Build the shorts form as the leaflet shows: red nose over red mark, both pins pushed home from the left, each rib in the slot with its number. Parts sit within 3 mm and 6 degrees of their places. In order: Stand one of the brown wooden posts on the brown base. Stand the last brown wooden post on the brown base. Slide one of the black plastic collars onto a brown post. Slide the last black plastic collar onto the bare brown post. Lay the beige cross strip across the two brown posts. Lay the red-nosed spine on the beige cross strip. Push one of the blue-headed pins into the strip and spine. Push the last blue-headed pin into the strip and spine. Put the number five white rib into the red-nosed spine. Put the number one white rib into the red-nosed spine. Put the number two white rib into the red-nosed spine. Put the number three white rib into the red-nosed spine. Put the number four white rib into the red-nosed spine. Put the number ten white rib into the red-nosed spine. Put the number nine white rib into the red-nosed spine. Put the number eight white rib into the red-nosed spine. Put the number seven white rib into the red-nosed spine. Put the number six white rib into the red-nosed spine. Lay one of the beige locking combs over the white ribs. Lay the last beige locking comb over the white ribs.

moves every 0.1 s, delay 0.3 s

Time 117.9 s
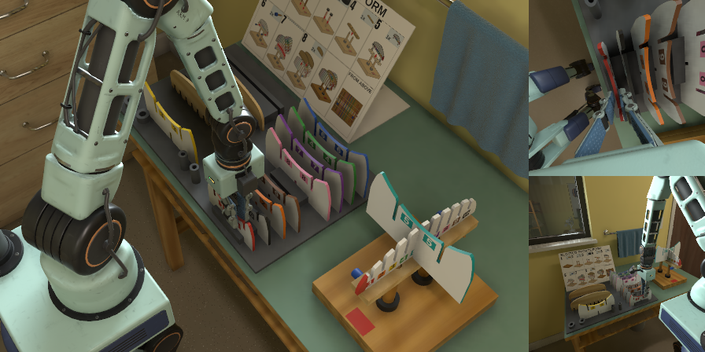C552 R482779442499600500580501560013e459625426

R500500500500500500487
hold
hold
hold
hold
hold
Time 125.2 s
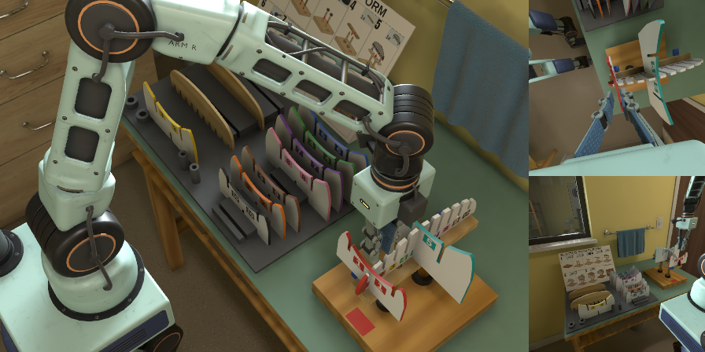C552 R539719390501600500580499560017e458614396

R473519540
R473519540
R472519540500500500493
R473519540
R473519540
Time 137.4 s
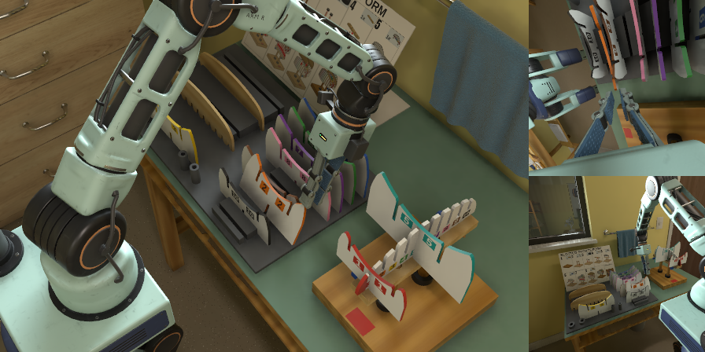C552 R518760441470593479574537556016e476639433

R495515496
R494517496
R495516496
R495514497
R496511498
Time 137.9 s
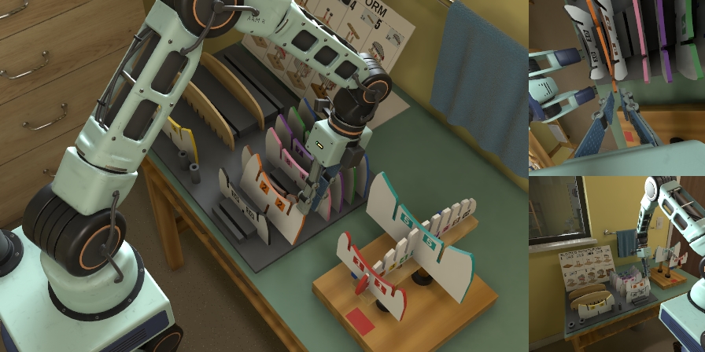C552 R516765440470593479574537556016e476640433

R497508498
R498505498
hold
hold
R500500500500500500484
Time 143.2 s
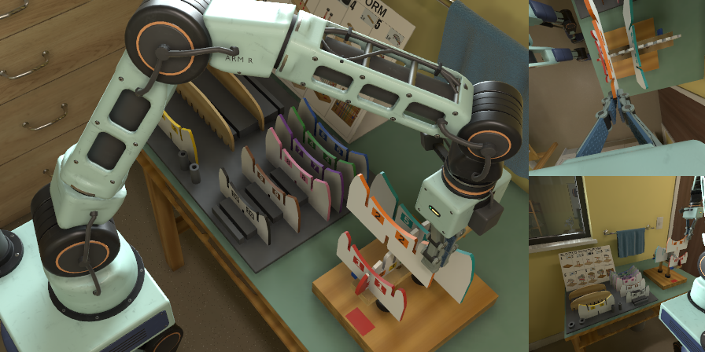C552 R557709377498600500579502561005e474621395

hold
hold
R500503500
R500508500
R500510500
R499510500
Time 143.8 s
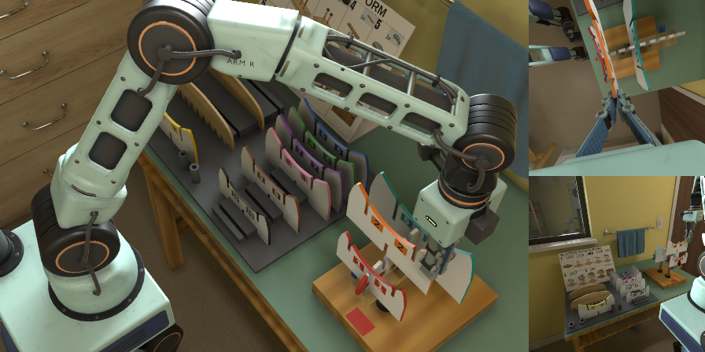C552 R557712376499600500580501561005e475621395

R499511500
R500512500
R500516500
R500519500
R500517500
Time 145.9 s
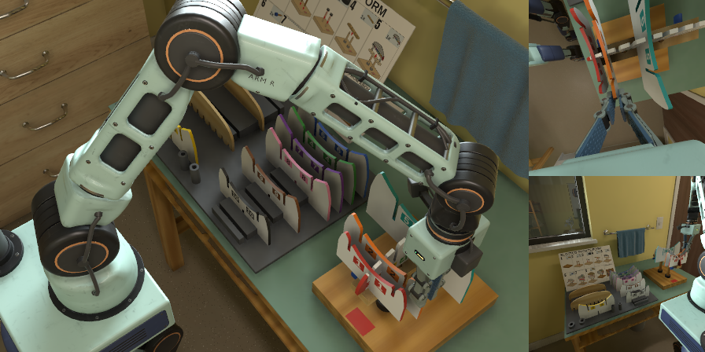C552 R557732376499600500580501561010e481625396

R498464503
R493466507
R488471515
R480483523500500501512
R473496532
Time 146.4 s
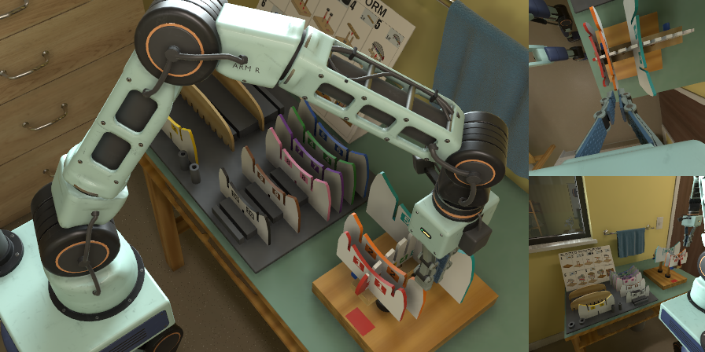C552 R557718377499600500579501561010e476622395

R469507536500500500500
R466513540
R465515540
R466516540
R466516540
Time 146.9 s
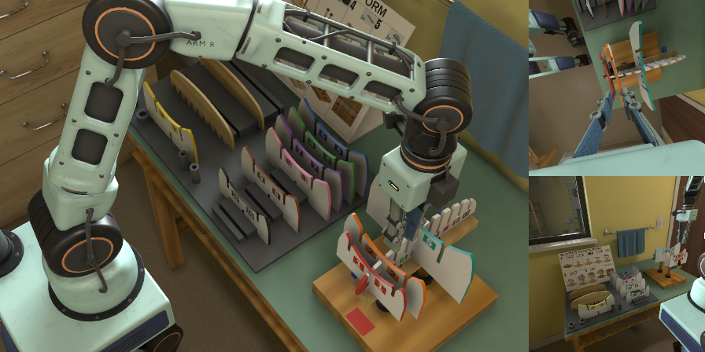C552 R545711390499600500579501561022e462615396

R466515539
R465515540
R466515539
R465516540
R465516540
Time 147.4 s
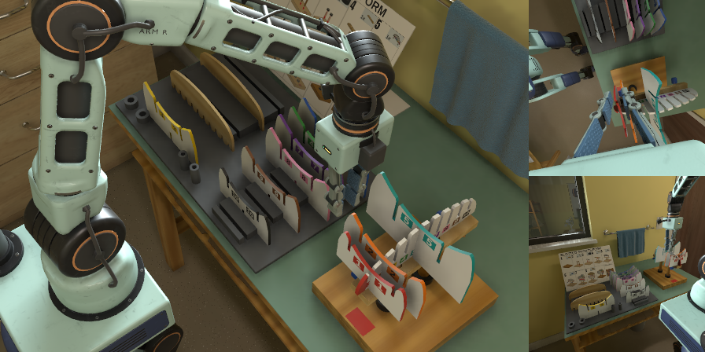C552 R526719412499600499580501561022e449612394

R466516540
R467515539
R466515540
R465516540
R466516540
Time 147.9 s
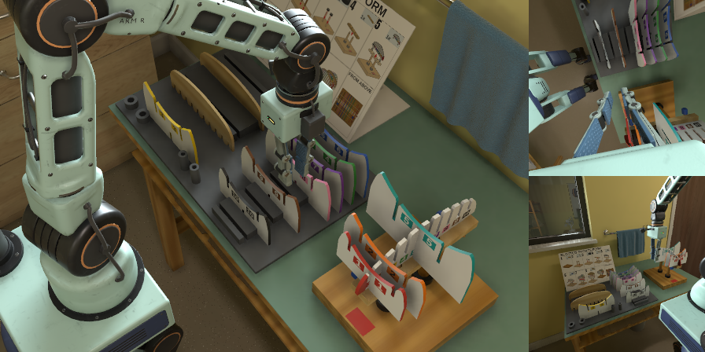C552 R506728433499600499580501561022e444611395

R466515539
R466515540501499500500
R466515540
R466516539e495507525
R466516540e493508527
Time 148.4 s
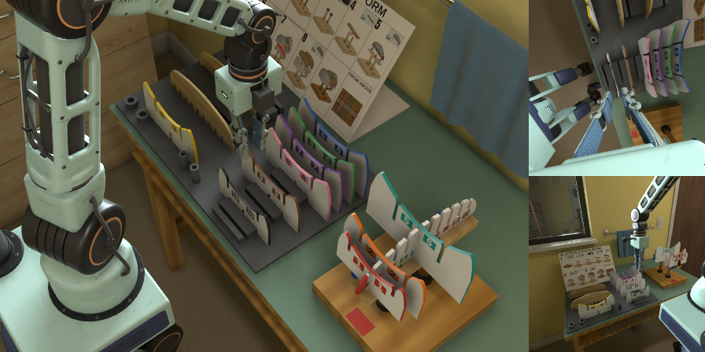C552 R487737454499600499580502561022e443612403

R466515540
R466515540
R466516539501500500500
R465516540
R466515540
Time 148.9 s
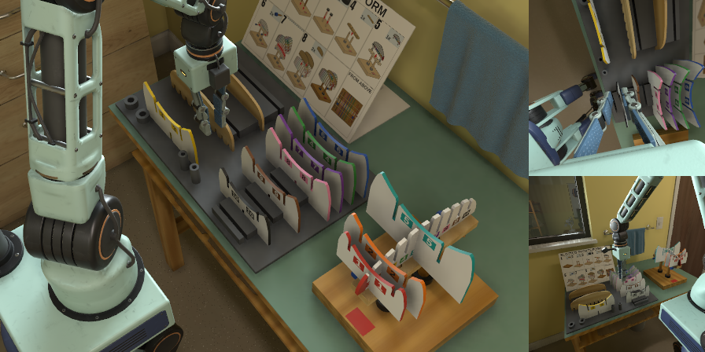C552 R468745476499600499579501561022e440617417

R467515539
R469514536
R473512531
R481509523
R488506515
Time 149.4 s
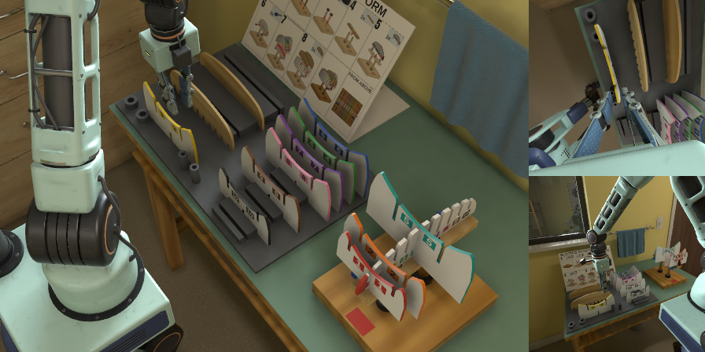C552 R449754497499600499579501561022e435625434

R493503509
hold
hold
hold
hold
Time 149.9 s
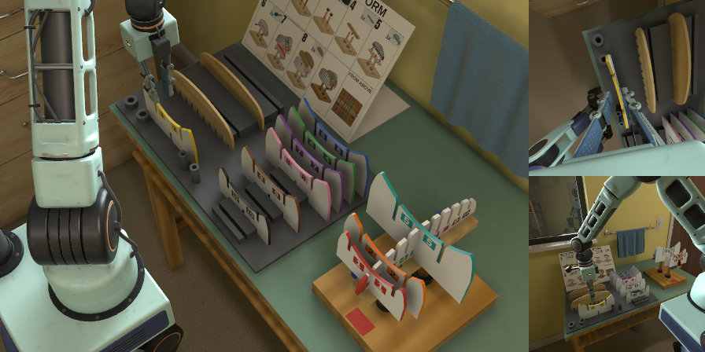C552 R439758508499600499579501561022e430631442

R500505500
R500511500
R500518500
R500522500
R500524500
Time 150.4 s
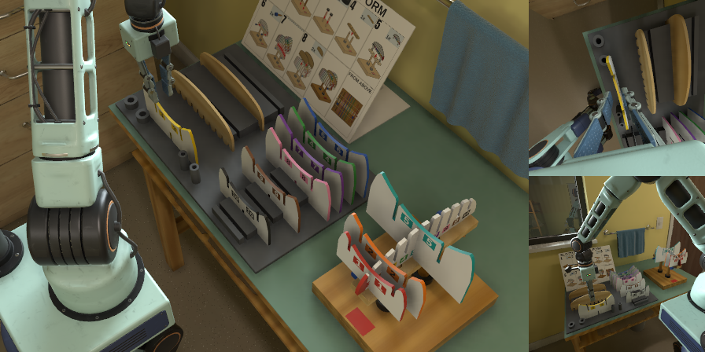C552 R439759508499600499579501561022e430632442

R500522500
R500518500501500499500
R500513499
R499506499
hold
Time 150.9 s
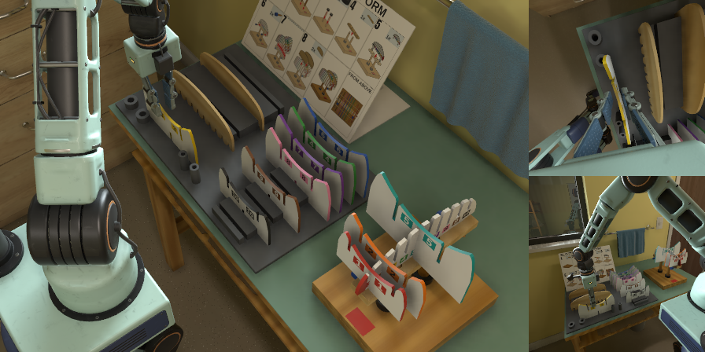C552 R439770508499600499579501561022e431637448

hold
R500500501500500500478
hold
hold
hold
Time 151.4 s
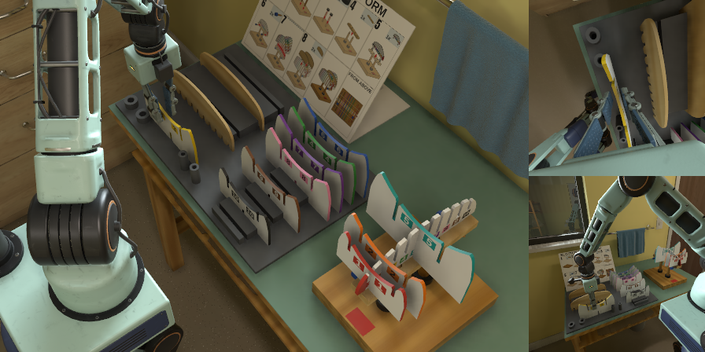C552 R438774508500600500579500561022e430639449

hold
hold
hold
hold
R500494499
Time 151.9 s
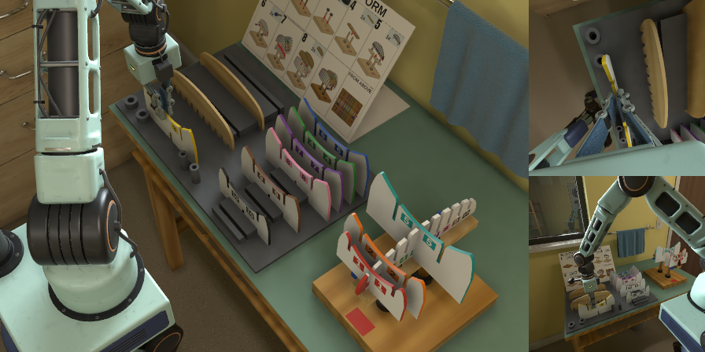C552 R438774508500600500579500561005e430639450

R501487499
R502476498
R504467496
R509458490
R515454484
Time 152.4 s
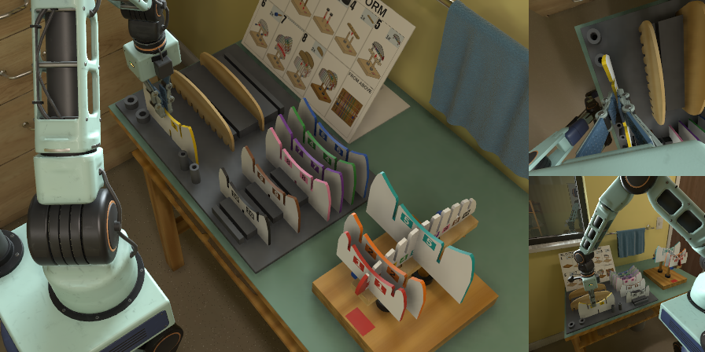C552 R439770508500600500579500561005e430637448

R522456478
R527462472
R531469468
R533473466
R534475465499500501500
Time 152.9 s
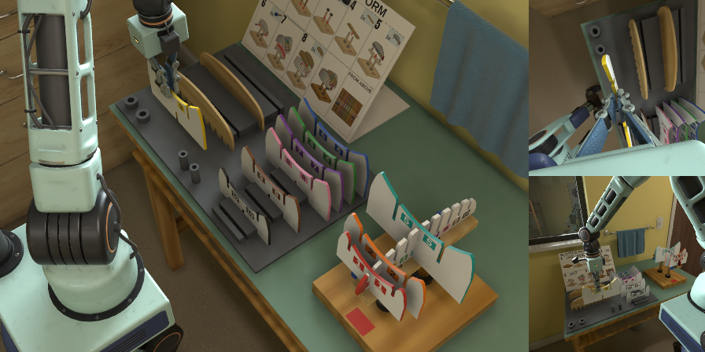C552 R447747500500600501579500561005e432625433

R535476464
R534477464
R534476464
R535476464
R535477464
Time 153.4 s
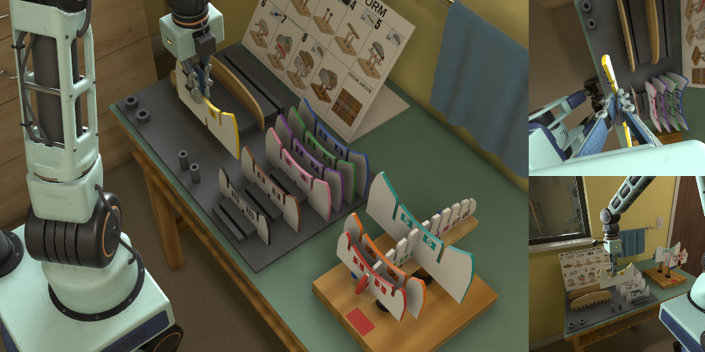C552 R466733481499600501579500561005e437615415

R535476464
R535476464
R535476464
R535476464
R535476464
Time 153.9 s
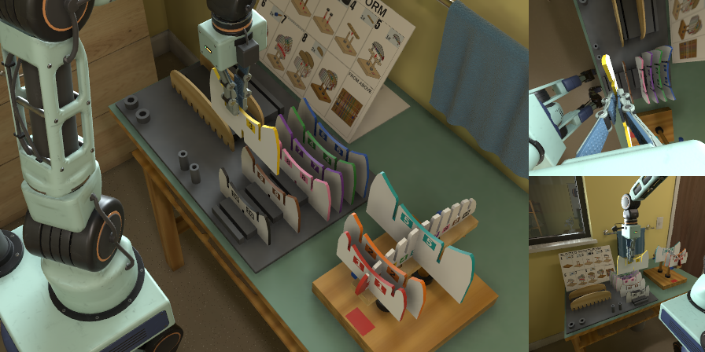C552 R485720462499600501579500561005e439611399

R535477465
R535477465
R535476464
R535476464
R534477464
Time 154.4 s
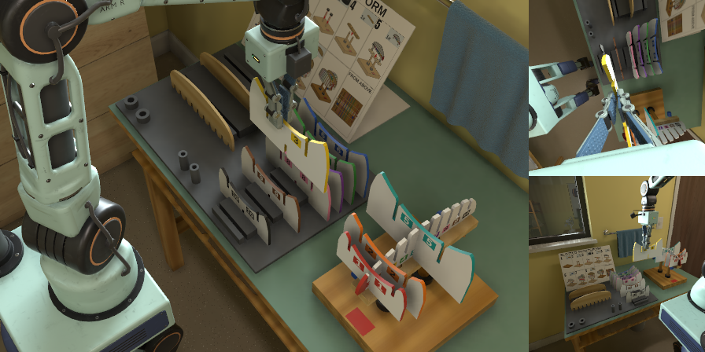C552 R504707443499600501579500561005e439610391

R534477465
R535476464499501499500
R536478463
R536483464
R534493465
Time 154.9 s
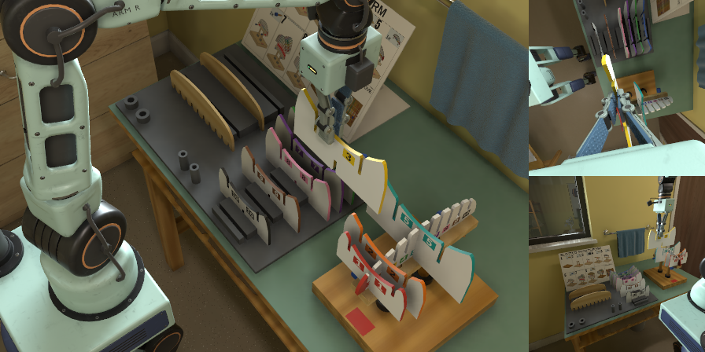C552 R524693423499600501579500561005e443610391

R531505468
R524521475
R518533482
R510538490
R504536495
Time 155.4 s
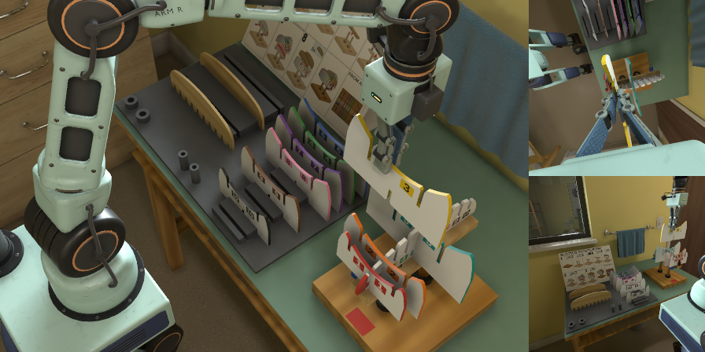C552 R542690405499600501579500561005e454613397

R501527499
R500516500
R499507500
hold
hold
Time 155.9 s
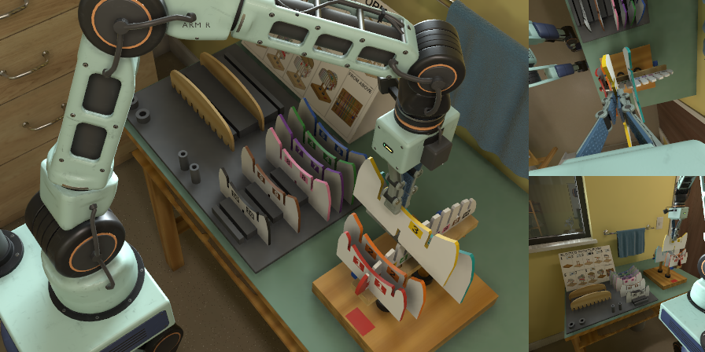C552 R546708401499600500579500561005e461616400

hold
R500502500499500499500
R500504501498500498500
R500506501497500498500
R500507501497500498500
R500508500
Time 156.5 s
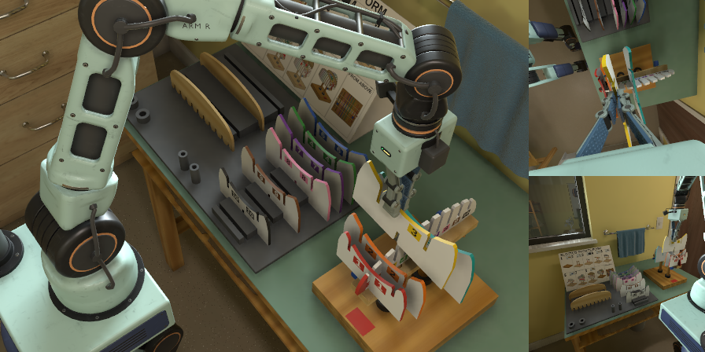C552 R546709401500600500579500561005e461616400

R500508500
R500512500
R499516500
R500520500
R500522499
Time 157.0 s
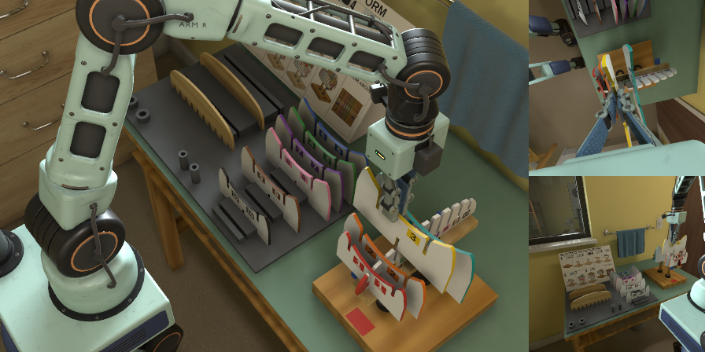C552 R546713401503600496579500561005e460616401

R500519500
R500514500500500499500
R500513500
R500514501
R500514501
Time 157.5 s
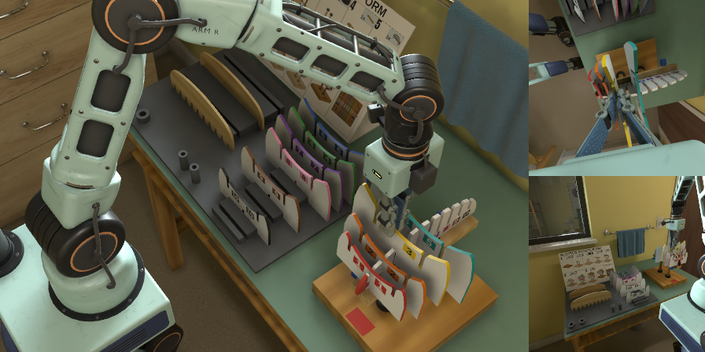C552 R546723401503600496580500561005e464618403

R500512500
R500507499
hold
hold
R500500500500500500510
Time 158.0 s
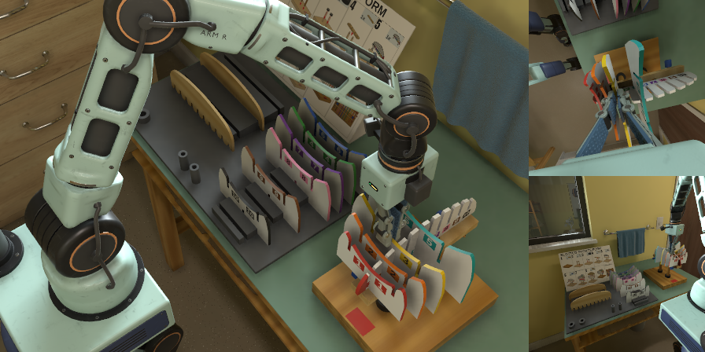C552 R546731402503600496579500561005e466619405

R500500500500500500504
hold
hold
R500499500
R500495500
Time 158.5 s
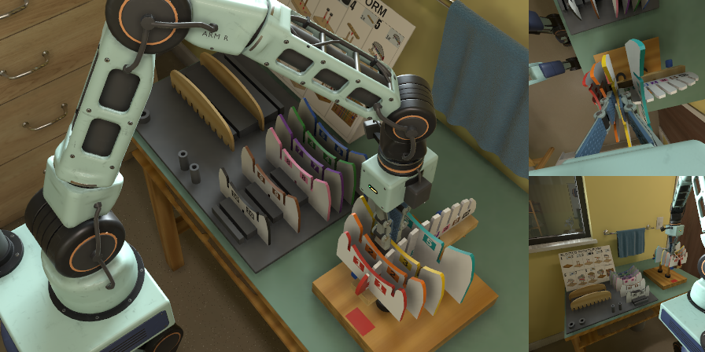C552 R546731401503600496579500561010e466619405

R500488501
R500478501
R500470502
R498463508499500500500
R497461517
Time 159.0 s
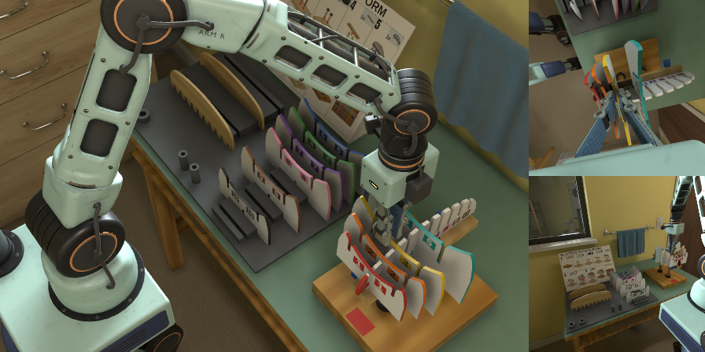C552 R546728402503600496580499561010e465619404

R494469527498500499500
R492482536498500499507
R490495545498500499500
R489505549498500499500
R488511550498500499500e497505522
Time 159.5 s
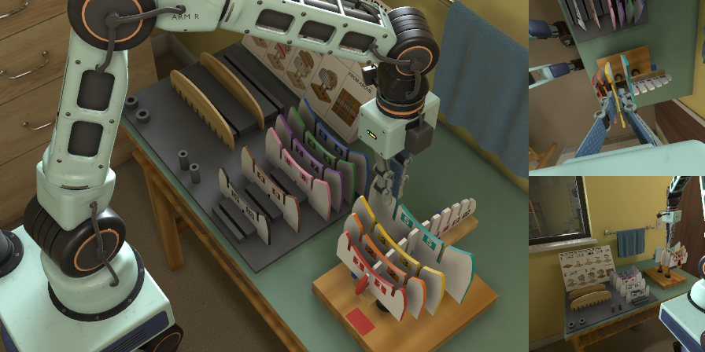C552 R544710410505600494580499561010e457615402

R489514550498500499500e498506524
R489515551498500498500
R488514550498500498500
R488514550498500499500
R488516550498500499500
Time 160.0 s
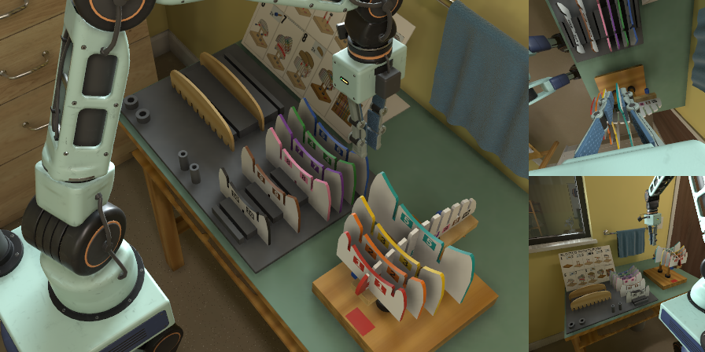C552 R537714437507599490580500561017e455617411

R489520547498500498500
R489525545499500498500
R491532540499500499500
R493539534499500499500
R494544526
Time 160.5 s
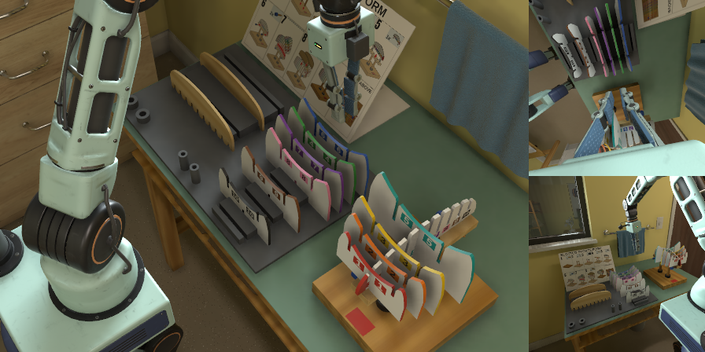C552 R530723463510598485580501560017e455623426

R496546517500500499500
R498542509
R499535505
R500524501
R500515499
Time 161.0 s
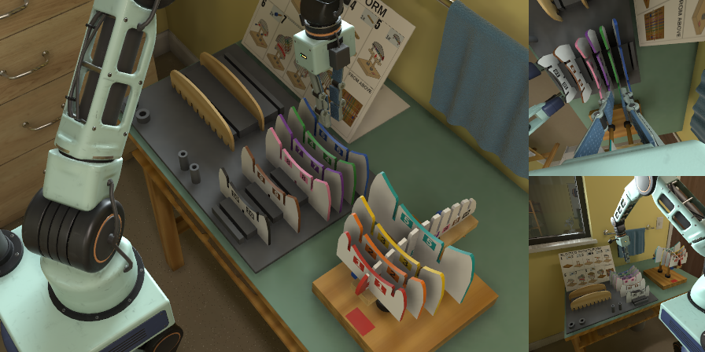C552 R526746478511598483580502560017e457635441

R500507499
hold
R500500500
hold
R500501500
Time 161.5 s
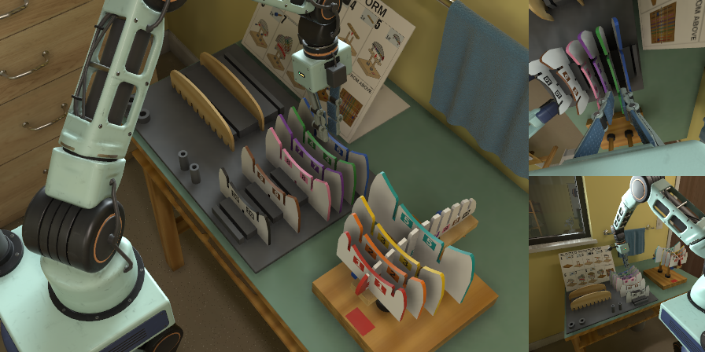C552 R526756478511598483580501560017e459640445

R500505500
R500510500
R500517500
R500522500
R500524501
R500522501
R500518500
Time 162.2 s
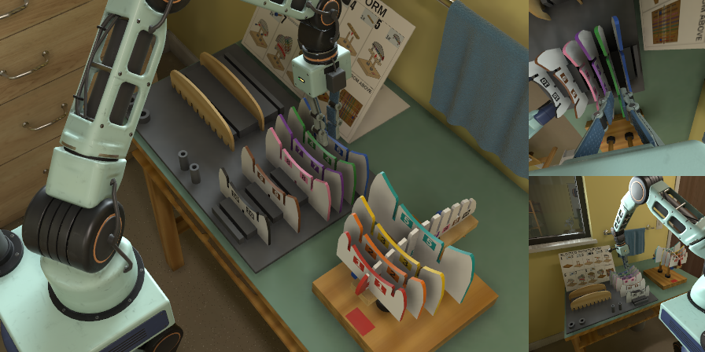C552 R526760478511598483580501560017e460642446

R500512500
R500506500
R500502500
hold
R500500500500499500483
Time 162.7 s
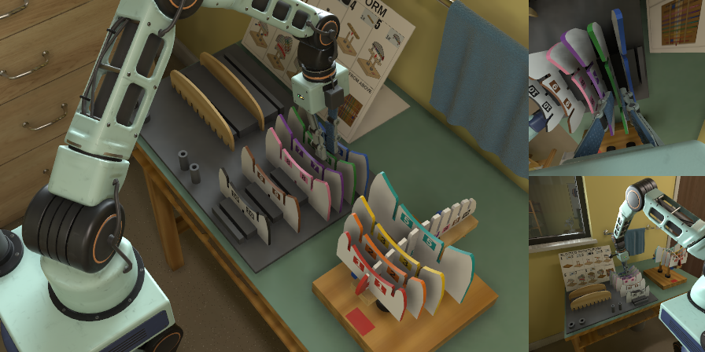C552 R526771479511598483580501560017e462647450

hold
hold
hold
hold
hold
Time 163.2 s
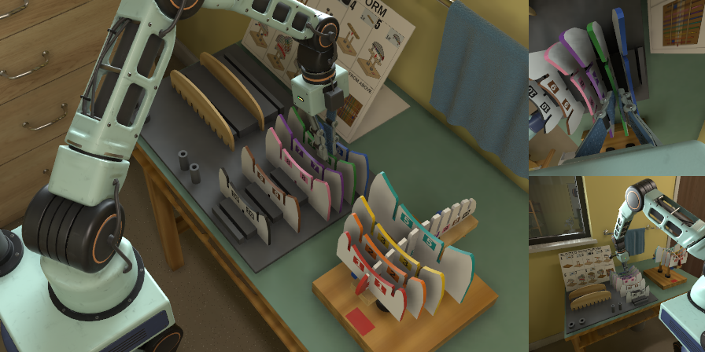C552 R526771479511598484580501560006e462648450

hold
hold
R500495500
R500489500
R500482500
R500476500
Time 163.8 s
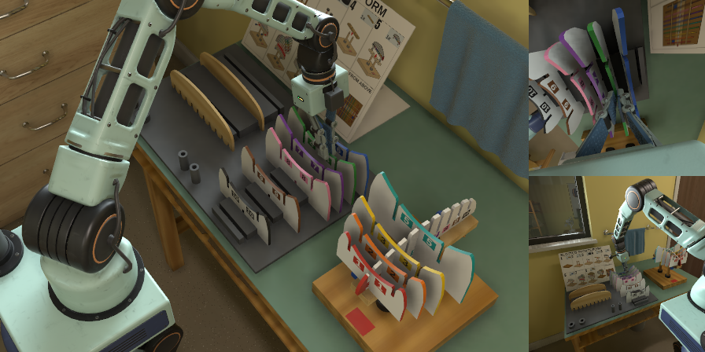C552 R526771479511598484580501561005e462648450

R500465500
R500456500
R500449500
R500446499
R501446496
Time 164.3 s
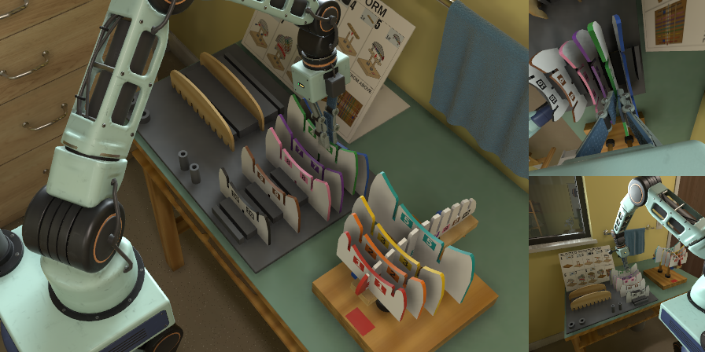C552 R526760479512598484579501561005e460642446

R503446492
R506448485
R508451478
R510456471
R512460465
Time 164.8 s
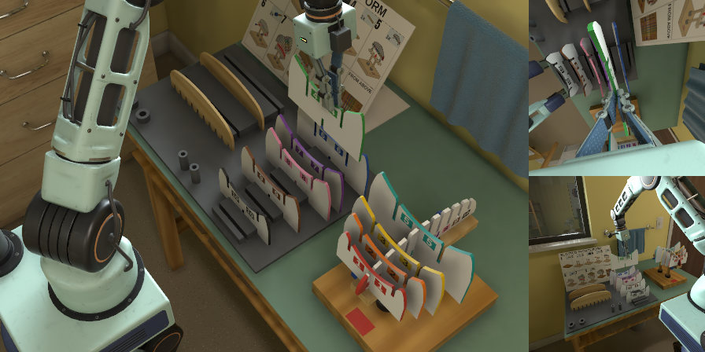C552 R527731477512598484579500561005e455630436

R515466459
R516470456
R516474454
R516476453
R517475453
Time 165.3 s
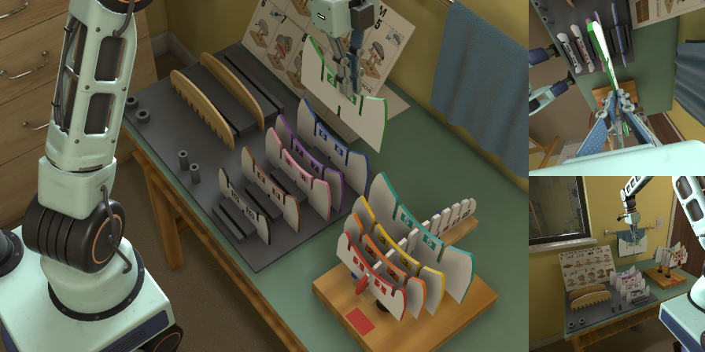C552 R533707460512598484579500561005e453621423

R516475453
R516476454
R517477454
R517478452
R517481451
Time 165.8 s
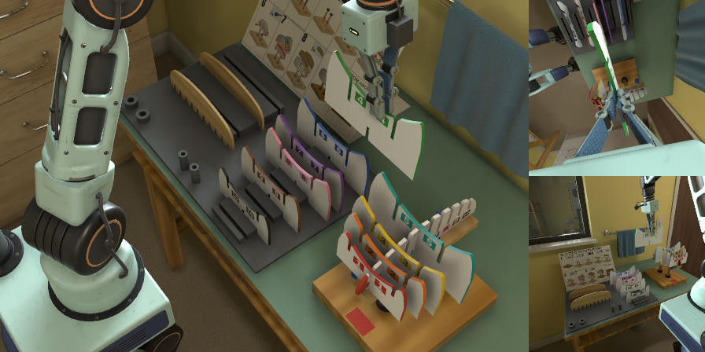C552 R542693435512598484579500561005e454617411

R516491454
R515504459
R512521468
R508533476
R504537487
